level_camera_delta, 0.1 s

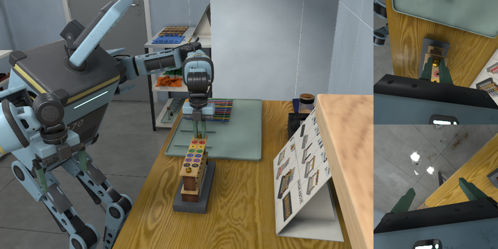R -371 571 853, 0 100 0, 71 0 70, 110. L 16 643 1204, 0 100 1, 98 0 -19, 17. Base. Camera 804, -2 45 90, 100 5 0

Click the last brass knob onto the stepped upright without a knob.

R500500500 L500501500500500500483 B500500500
